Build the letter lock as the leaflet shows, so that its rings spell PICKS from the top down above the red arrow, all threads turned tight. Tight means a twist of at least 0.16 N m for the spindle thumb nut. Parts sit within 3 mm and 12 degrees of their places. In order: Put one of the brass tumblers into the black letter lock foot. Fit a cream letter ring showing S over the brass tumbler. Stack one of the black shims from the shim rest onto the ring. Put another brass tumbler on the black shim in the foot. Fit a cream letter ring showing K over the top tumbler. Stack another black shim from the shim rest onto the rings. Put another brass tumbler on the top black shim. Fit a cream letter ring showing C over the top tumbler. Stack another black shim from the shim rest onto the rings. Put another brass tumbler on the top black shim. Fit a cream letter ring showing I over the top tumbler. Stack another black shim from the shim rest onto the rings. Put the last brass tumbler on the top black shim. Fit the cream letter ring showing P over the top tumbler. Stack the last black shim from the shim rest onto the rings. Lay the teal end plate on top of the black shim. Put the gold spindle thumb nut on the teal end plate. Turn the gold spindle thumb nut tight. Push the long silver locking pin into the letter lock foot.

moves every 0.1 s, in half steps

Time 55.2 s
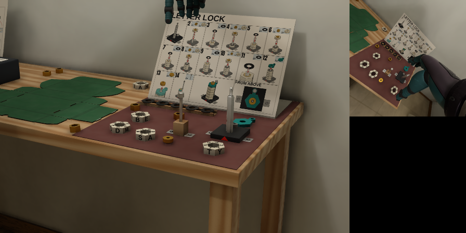C519 R503538536500600500531500595096t515488623i521606624m504606625r487607622l472604602e434427522

R497498501
B497496497
B488486490
B477474482
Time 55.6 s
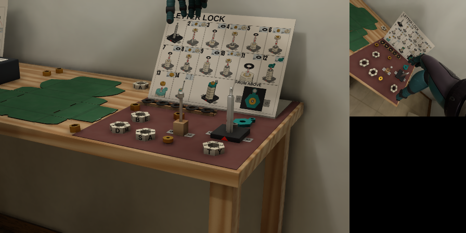C519 R504538531500600499533500594096t515488623i521606624m504606625r487607622l472604602e435427519

B469465477
B468463476
B473469479
B483481486
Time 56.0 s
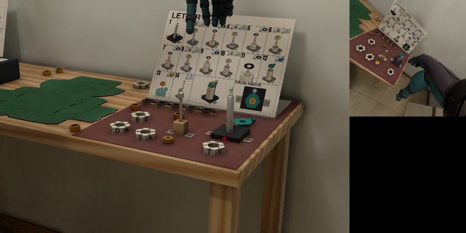C519 R515538503500600501539500592096t515488623i521606624m504606625r487607622l472604602e444427497

R492496512
hold
hold
hold
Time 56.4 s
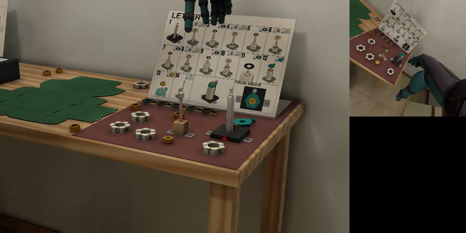C519 R513538504500600500539500592096t515488623i521606624m504606625r487607622l472604602e444426495

hold
hold
hold
hold
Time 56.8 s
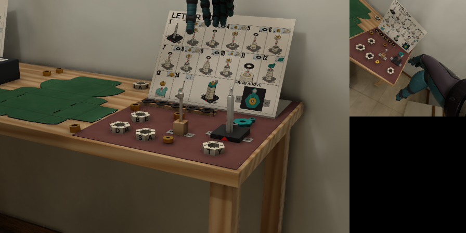C519 R514538503500600500539500592096t515488623i521606624m504606625r487607622l472604602e445427495

hold
hold
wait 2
R497506501e500508500
R497516501e500518500
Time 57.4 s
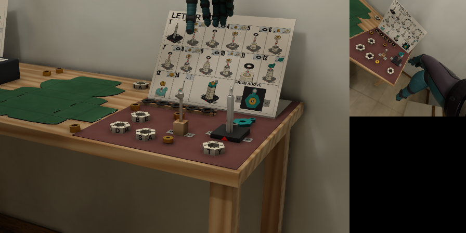C519 R514538503500600500539500592096t515488623i521606624m504606625r487607622l472604602e445427495

R497528501e500530500
R497540501e500542500
R497550501e500552500
R497562501e503562499
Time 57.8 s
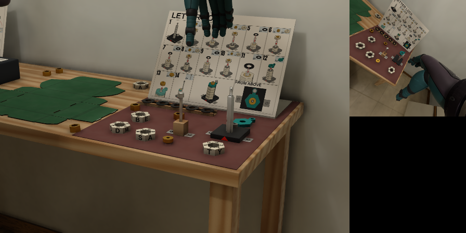C519 R514545503500600500539500592096t515488623i521606624m504606625r487607622l472604602e445433495

R498568499e505566498
R498566499e505564498
R498560499e503560499
R497558501e501558498
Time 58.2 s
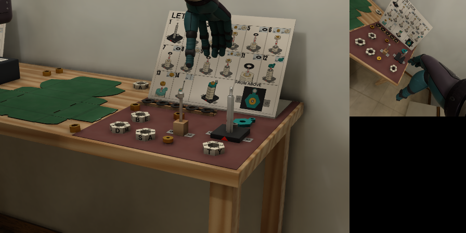C519 R514556503500600500539500592096t515488623i521606624m504606625r487607622l472604602e445443494

R497558501e501558498
R497556501e500558500
R497556501e500558500
R497554501e499558502
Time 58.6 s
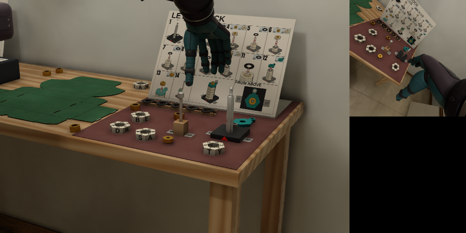C519 R514565503500600500539500592096t515488623i521606624m504606625r487607622l472604602e445452494

R497556501e500558500
R497554501e500558500
R498556499e500558500
R498558499e500560500
